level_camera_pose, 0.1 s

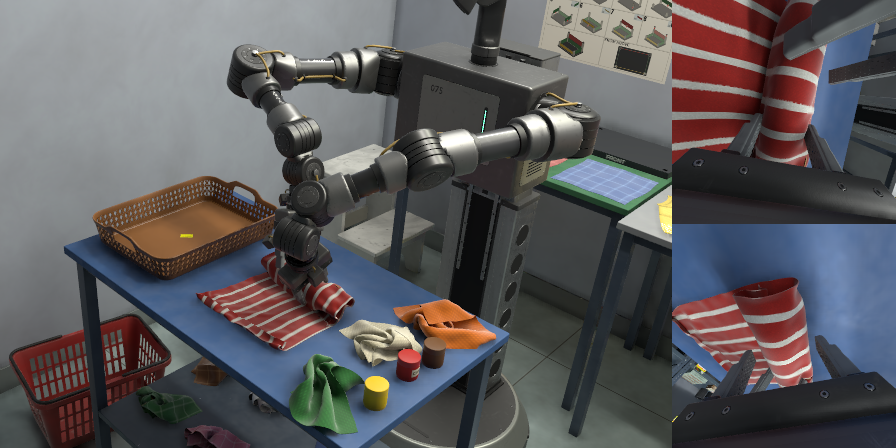R -31 889 1492, -2 94 -34, 75 24 62, 84. L 8 908 1414, 18 86 48, 69 -46 56, 59. Base. Camera 947, 3 47 88, 100 -7 0
R492722623498594466575524562084 L502727604518586548569454556059 B500500500

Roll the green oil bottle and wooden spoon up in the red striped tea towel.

R492723623 L502727604518586548569454556049
